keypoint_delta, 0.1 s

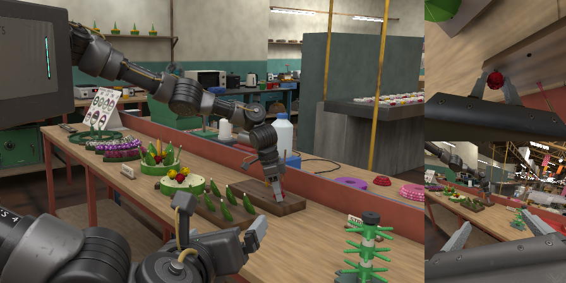R 24 275 564, 37 7 93, 88 -35 -33, 110. L 230 472 1234, 29 96 -5, 17 0 99, 35. Camera 1397, 0 23 97, 100 -1 0

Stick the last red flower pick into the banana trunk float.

R499500500501499500501499500 L497466503498501495500501504
